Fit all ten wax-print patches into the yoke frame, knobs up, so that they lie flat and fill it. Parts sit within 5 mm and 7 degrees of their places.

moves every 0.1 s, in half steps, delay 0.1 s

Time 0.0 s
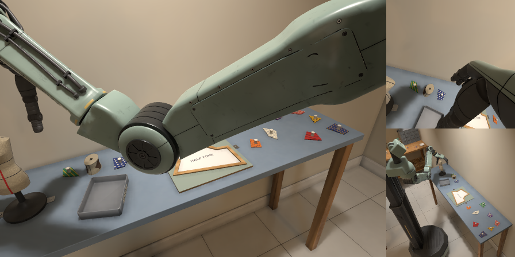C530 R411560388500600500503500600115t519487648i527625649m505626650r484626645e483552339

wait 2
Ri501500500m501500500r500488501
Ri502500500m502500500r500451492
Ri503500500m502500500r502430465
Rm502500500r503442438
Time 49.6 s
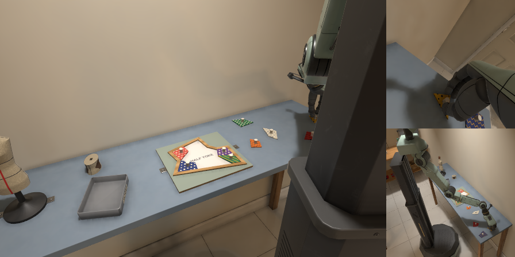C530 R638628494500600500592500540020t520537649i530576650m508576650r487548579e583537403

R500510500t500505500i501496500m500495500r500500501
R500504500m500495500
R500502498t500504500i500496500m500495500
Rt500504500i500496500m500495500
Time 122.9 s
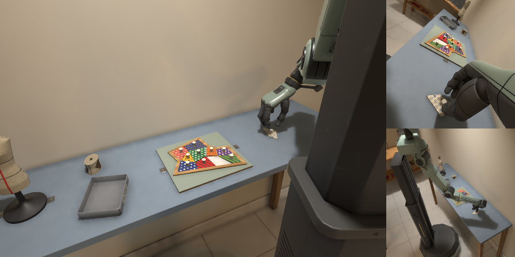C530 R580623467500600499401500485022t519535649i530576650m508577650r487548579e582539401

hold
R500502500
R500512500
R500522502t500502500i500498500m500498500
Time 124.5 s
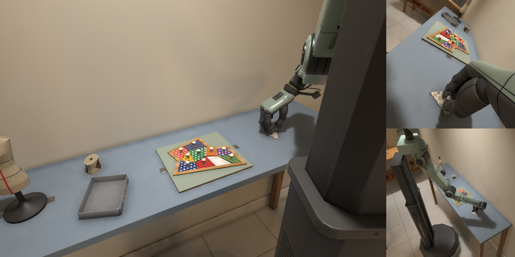C530 R580629468500600500401500485005t520542649i531565650m508567650r487548578e583537404

R494466499500506500500
R482458498500518500500
R466458495500532500500
R455462492500544500500
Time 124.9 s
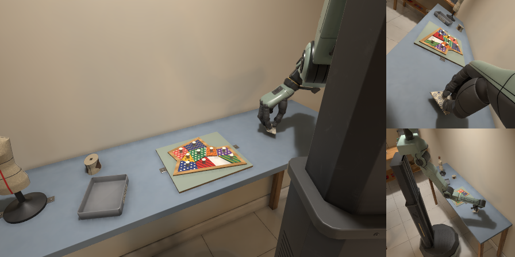C530 R577621467500600500400500499005t519543649i531566650m508567650r487548577e579543394

R442472493500560500500
R432482492500568500500
R431490490502570502500
R435498490502566502500
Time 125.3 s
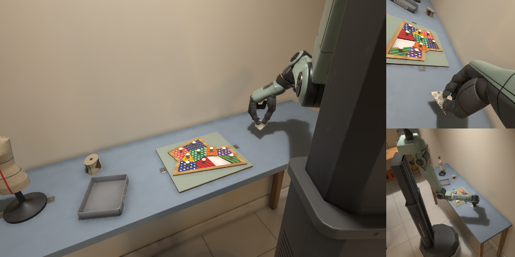C530 R565616466501600499408501540005t519543649i531566650m508567650r487548577e572548380

R441502491502560500500
R447502491502556500500
R451500492502552500500
R455500492502548500500
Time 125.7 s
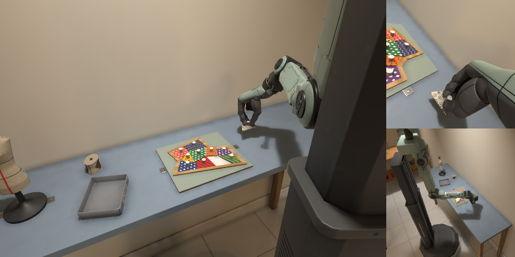C530 R551616464501600499438501579005t519543649i531566650m508567650r487548577e565551358

R459500492502542502500
R461500490502540502500
R465500491502538500500
R465502487500536500500
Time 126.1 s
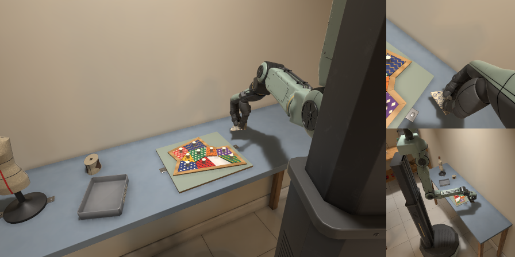C530 R543616462500600500466500594005t519543649i531566650m508567650r487548577e566551350

R467500487500536500500
R467500487502536500500
R467498483502534502500
R468500475500534502500
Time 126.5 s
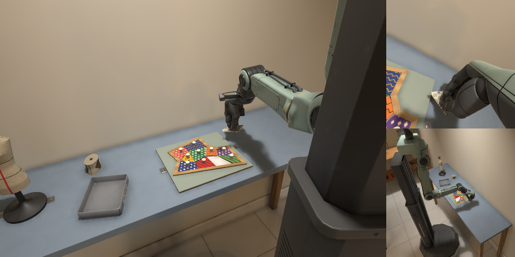C530 R535616458500600500492500600005t519543649i531566650m508567650r487548577e568551347

R468502471500536500500
R469500469500536500500
R468500459498538500500
R469500445498540500500
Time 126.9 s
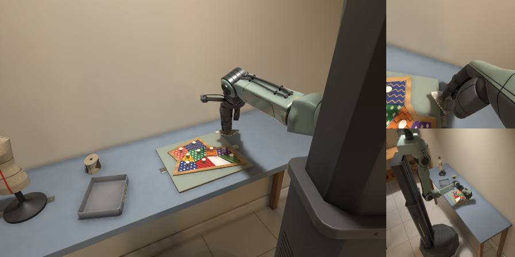C530 R528616451500600500520500598005t519543649i531566650m508567650r487548577e571551347

R469500437500540502500
R470502429500540502500
R469508419498540500500
R471516417498538500500
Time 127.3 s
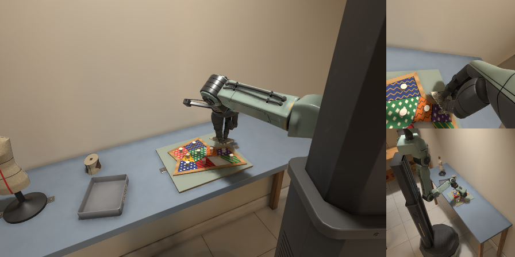C530 R523617437500600501545499589005t519543649i531566650m508567650r487548577e573550347

R478526432498532500500
R484534450496522502500
R490534473496512502500
R497526490
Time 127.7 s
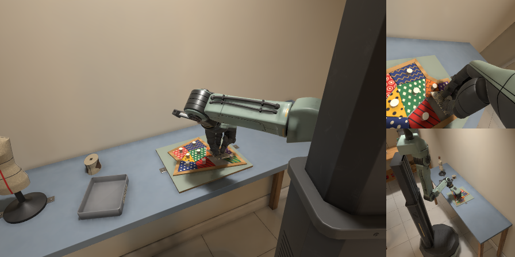C530 R518623424500600502563499577005t519543649i531566650m508567650r487548577e573551351

R500512498
R500504500
R500500500498500500500
hold
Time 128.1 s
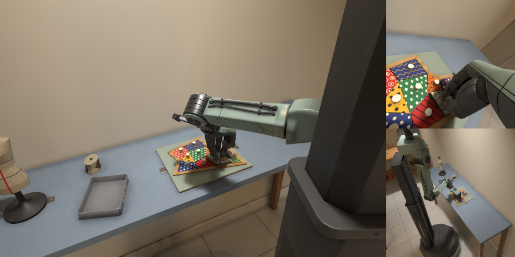C530 R518625423500600500564500577005t519543649i531566650m508567650r487548577e573551351

hold
R500504500500502500500
R498508500
R498510498500502500500
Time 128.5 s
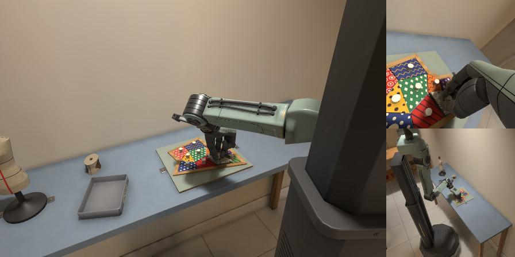C530 R518625423500600500564500576005t519543649i531566650m508567650r487548577e572551351

R500508498t501502500r500500499
R500506500t500501500i500499500
R500504500t500499500i500501500m500501500r500500501
R500504500r500500501
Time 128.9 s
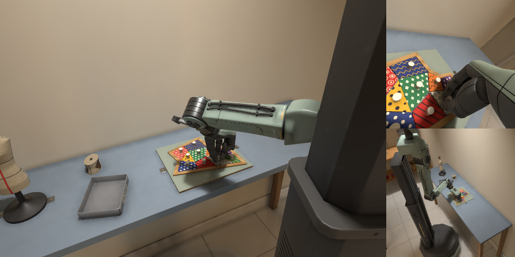C530 R518627423500600500565500576005t520542649i531566650m508567650r487548577e572551352

Rt500499500i500502500m500501500
Rt500498500m500502500
Rt500496500i500504500m500504500
R500498500t500494500i500508500m500507500
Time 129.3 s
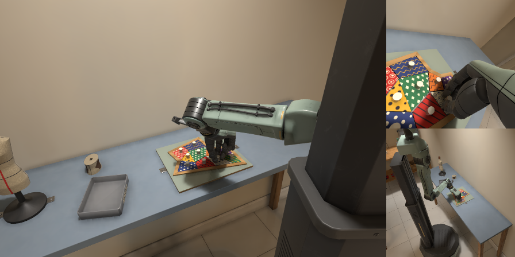C530 R518628423500600500565500576010t519540649i531568650m508570650r487548578e572551352

R500496500r500500501
Rt500498500m500503500r500500502
Rt500501500i500501500
hold
hold
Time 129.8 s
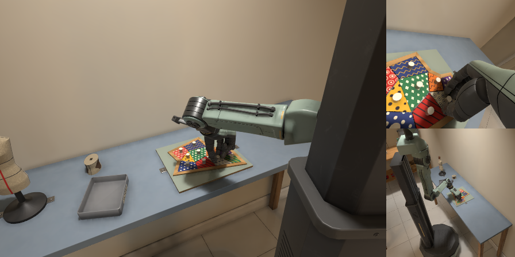C530 R518627423500600500565500576019t519537649i531575650m508575650r487548580e572551352

R500482500t500497500i499503500m500503500
R500462500t500494500i499506500m500507500
R500440500t500491500i500509500m500510500
R498420500500498500500t500489500i500511500m500511500
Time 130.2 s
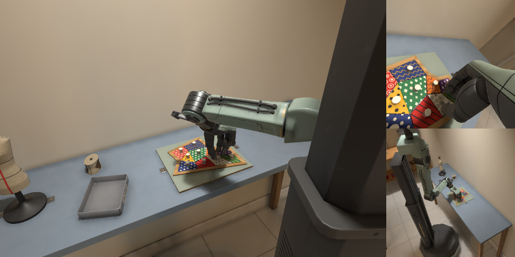C530 R518619423500600500565500576031t519531649i530581650m508582650r487548580e573551351

R492408499500494500500t500489500i500511500m500511500
R486406501500490500500t500489500i500511500m500510500
R478420500498488500500m500507500
R472440502498484500500
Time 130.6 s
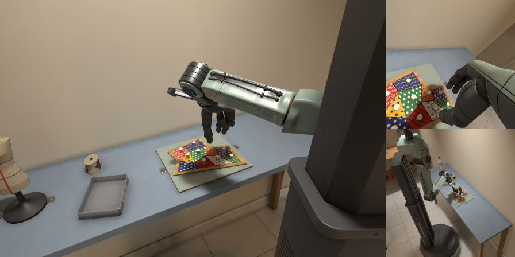C530 R516601423500600500561500579055t519519649i531593650m509594650r487548580e574551350

R466466501500478498500
R460486500500474498500
R464496501500478500500
R476500502500484502500
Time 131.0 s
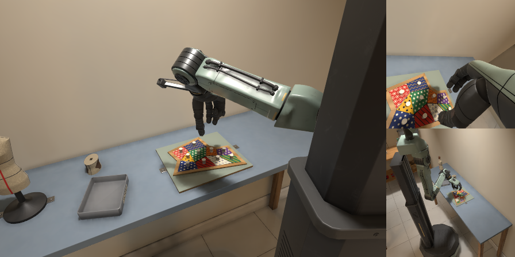C530 R507595423501600500545500589060t519517649i531595650m509596650r487548580e571551353

R488500501
hold
R500500500500500500500
hold
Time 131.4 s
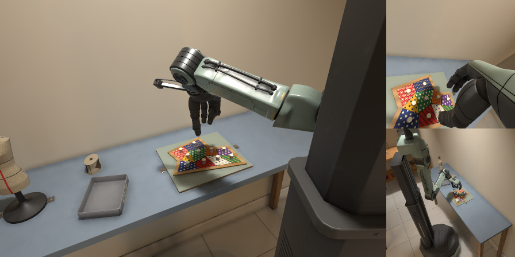C530 R506595424500600500542500591060t519517649i531595650m509596650r487548580e571551353

hold
hold
hold
hold
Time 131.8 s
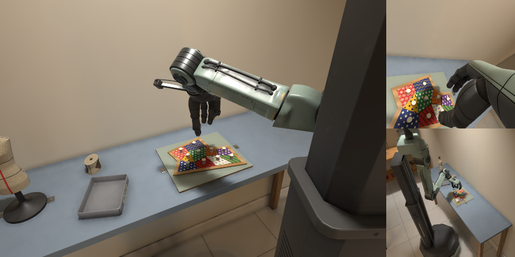C530 R506595424500600500542500591060t519517649i531595650m509596650r487548580e571551353

hold
hold
hold
hold
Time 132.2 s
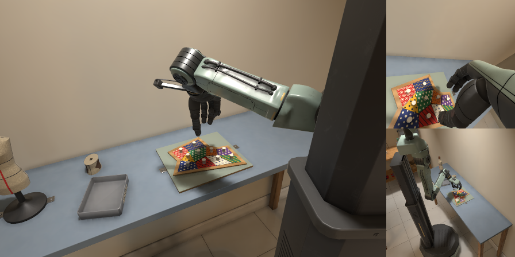C530 R506595424500600500542500591060t519517649i531595650m509596650r487548580e571551353

done
